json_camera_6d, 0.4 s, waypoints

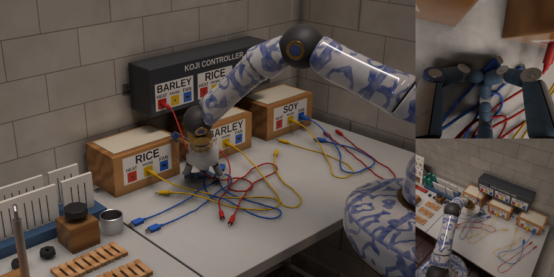R -6 101 1697, 7 58 81, 91 -37 19, 3, tips 0 -11 132, 6 3 129, -8 6 131. Base. Camera 1548, -1 -92 -38
{"arm": {"position": [-0.006, 0.101, 1.697], "rotation": [-0.411, -0.727, 0.551, 0.909, -0.372, 0.188], "gripper": 0.003, "thumb": [0.000, -0.011, 0.132], "index": [0.006, 0.003, 0.129], "middle": [-0.008, 0.006, 0.131]}, "base": [0.000, 0.000, 0.000]}

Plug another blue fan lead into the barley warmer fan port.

{"arm": {"position": [-0.004, 0.103, 1.702], "rotation": [-0.428, -0.740, 0.519, 0.901, -0.391, 0.186], "gripper": 0.000, "thumb": [0.000, -0.006, 0.128], "index": [0.002, 0.001, 0.127], "middle": [-0.002, 0.001, 0.127]}, "base": [0.000, 0.000, 0.000]}
